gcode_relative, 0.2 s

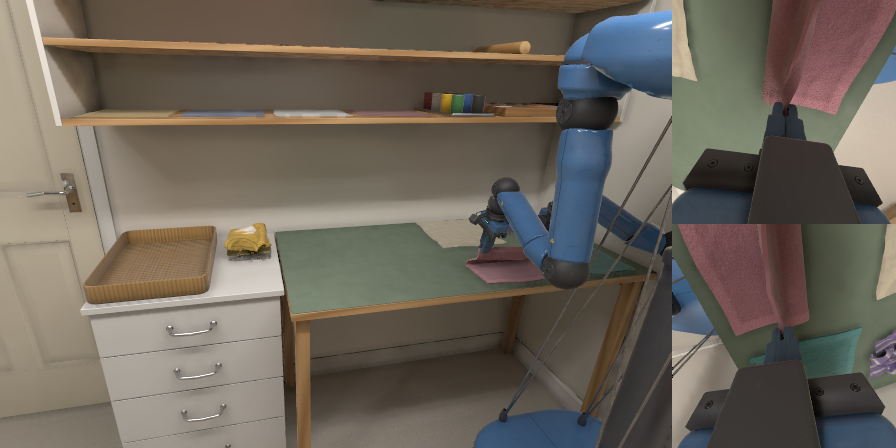R 362 -19 96, 22 0 -97, 97 0 22, 3. L 372 198 94, 22 0 -98, -98 1 -22, 5. Base. Camera -653 939 620, 91 -20 -36, -21 -98 2

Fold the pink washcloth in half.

T1 G91 G1 X-14.6 Y-0.2 Z-7.6 A-0.3 B-1.8 C-0.1 S0.4
T2 G91 G1 X-13.3 Y0.2 Z-7.8 A-0.2 B-1.8 C0.0 S6.6
